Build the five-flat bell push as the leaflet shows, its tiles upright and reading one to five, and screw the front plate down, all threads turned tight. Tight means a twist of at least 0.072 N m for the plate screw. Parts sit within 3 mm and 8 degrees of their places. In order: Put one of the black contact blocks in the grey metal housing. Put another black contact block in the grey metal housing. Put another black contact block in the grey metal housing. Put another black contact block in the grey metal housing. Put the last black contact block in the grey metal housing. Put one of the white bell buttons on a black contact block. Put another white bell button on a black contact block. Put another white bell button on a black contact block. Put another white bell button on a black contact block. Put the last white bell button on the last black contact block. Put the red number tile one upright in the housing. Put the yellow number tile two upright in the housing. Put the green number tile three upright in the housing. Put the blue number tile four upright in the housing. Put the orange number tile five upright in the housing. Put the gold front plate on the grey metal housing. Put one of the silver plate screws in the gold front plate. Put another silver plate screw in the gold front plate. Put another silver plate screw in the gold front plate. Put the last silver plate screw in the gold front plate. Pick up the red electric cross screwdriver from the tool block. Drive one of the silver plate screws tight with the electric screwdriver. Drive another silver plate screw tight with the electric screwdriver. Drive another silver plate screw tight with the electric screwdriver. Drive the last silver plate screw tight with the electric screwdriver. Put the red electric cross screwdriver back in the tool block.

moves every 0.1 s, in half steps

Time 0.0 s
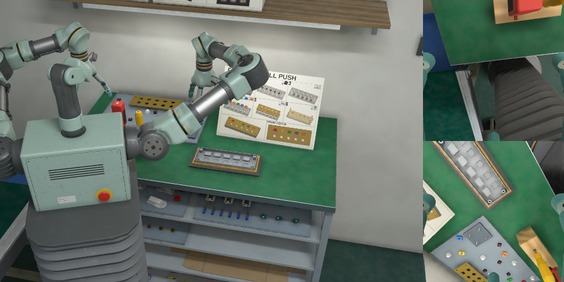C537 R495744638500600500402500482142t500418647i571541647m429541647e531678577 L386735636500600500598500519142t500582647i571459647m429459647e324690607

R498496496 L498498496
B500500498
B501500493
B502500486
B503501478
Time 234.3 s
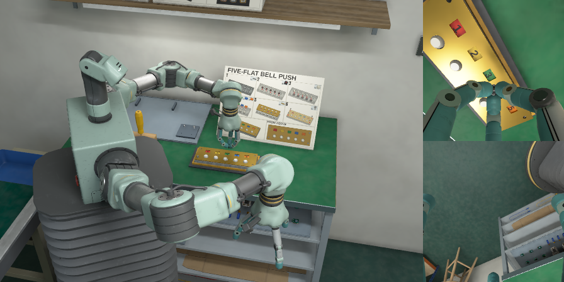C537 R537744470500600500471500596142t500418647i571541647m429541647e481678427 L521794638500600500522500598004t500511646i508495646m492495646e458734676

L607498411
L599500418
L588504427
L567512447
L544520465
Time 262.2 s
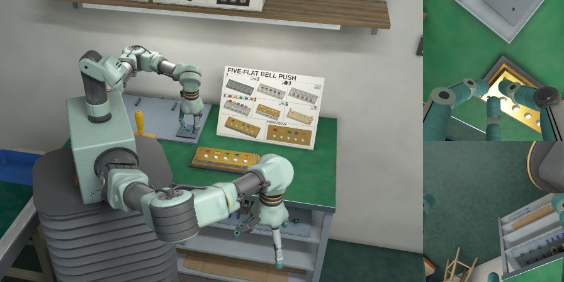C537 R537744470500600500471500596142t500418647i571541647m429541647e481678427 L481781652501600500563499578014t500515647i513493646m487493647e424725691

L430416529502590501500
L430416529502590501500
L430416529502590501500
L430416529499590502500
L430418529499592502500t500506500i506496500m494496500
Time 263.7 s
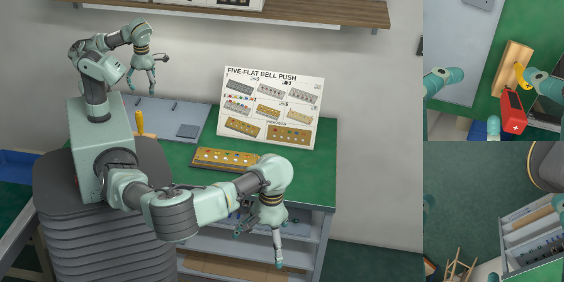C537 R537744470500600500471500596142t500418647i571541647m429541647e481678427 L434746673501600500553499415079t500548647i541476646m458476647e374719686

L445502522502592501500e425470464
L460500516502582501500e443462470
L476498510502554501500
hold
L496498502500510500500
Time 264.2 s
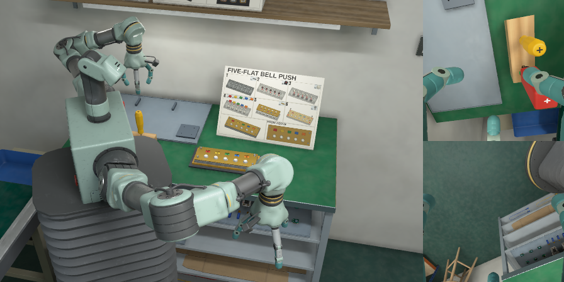C537 R537744470500600500471500596142t500418647i571541647m429541647e481678427 L428746676500600500514500401080t500548647i541476646m458476647e363713681

L498498499
hold
hold
B500494508
B499483524
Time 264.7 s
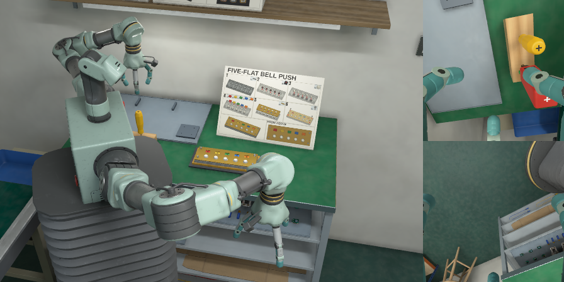C537 R538744471500600500469500595142t500418647i571541647m429541647e482678427 L426747675500600500514500401080t500548647i541476646m458476647e362713680

B498471542
B498464552
B498464551
B498471541
B499483524
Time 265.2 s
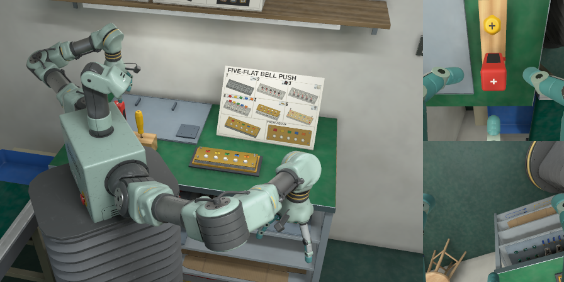C537 R555745474500600501454499589142t500418647i571541647m429541647e505678424 L410745657500600501530501405080t500548647i541476646m458476647e346713654

hold
hold
L493504507
hold
hold
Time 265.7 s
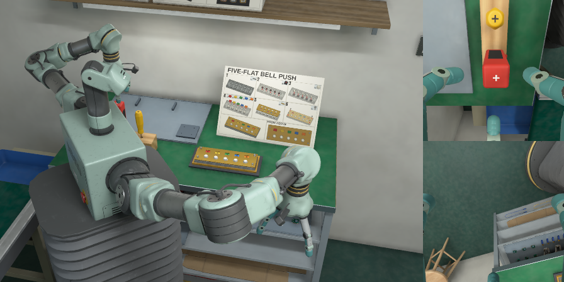C537 R554744477500600500454500589142t500418647i571541647m429541647e508678424 L409747659500600500531500405080t500548647i541476646m458476647e344713652

hold
hold
hold
hold
hold
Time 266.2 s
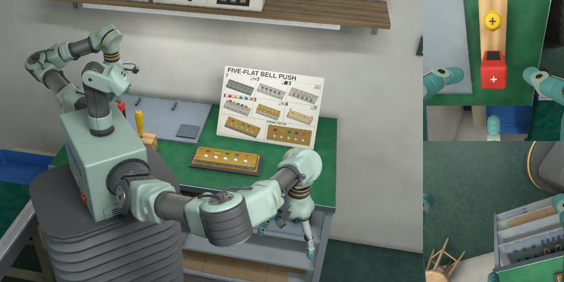C537 R554744476500600500454500589142t500418647i571541647m429541647e508678424 L409746658500600500530500405080t500548647i541476646m458476647e344713652

hold
hold
L500500497
L498512499
L497528498
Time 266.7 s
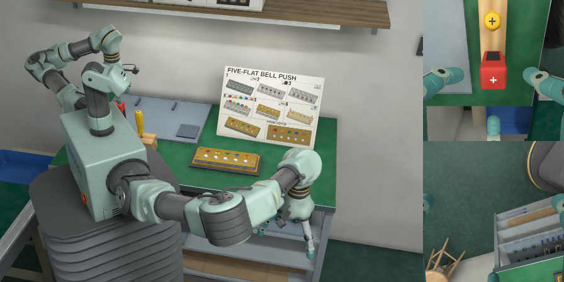C537 R554744476500600500454500589142t500418647i571541647m429541647e507678424 L409747658500600500530500405080t500548647i541476646m458476647e344713652

L497558498
L497586498
L497614498e482526485
Re502500501 L498626499e483528486
L500612497e487522491
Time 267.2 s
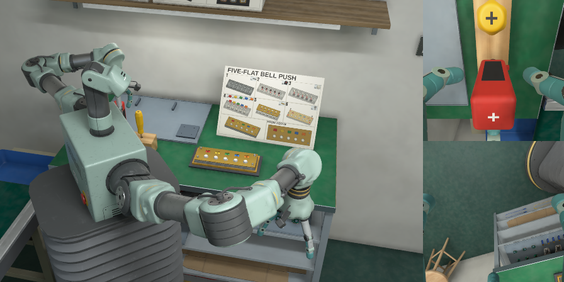C537 R554744476500600500454500589142t500418647i571541647m429541647e507678424 L409767658499600500530500405080t500548647i542476646m458476647e341717649

L500586497e492514494
L498556496e494508498
L497536498t500496500i496502500m504502500e497506500
L498520499t500495500e500504500
L498510499t500495500i496502500m505502500e499502502
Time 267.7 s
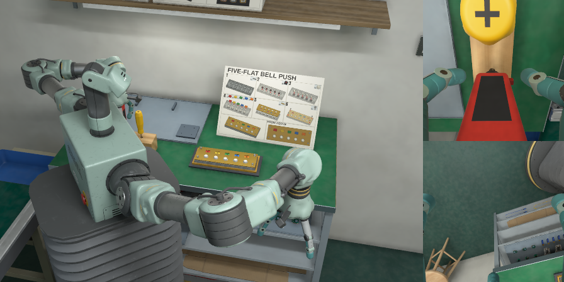C537 R554744476500600500454500589142t500418647i571541647m429541647e507678424 L409778658500600500530500405073t500544647i539478646m461478647e340719648

L498504499t500495500i496502500m505502500e502502501
Lt500495500i496502500m505503500
Lt500494500i496502500m504503500
Lt500494500i496503500m504503500
Lt500494500i496503500m505503500
